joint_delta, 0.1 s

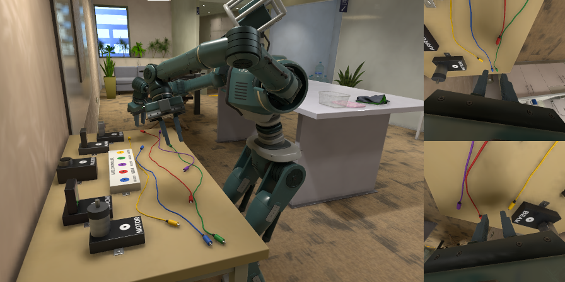R joints 61 49 -60 100 -126 115 -83, 475 -340 90, 3 -39 -92, 86 48 -18, 27. L joints 121 34 -123 100 -77 102 -45, 437 268 192, -13 51 -85, -96 13 23, 27. Torso joints 401. Base. Camera 606 1064 460, -32 -89 -32, -94 33 2

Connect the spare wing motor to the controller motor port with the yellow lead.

R523470447463469497565500 L480500469461486503551500
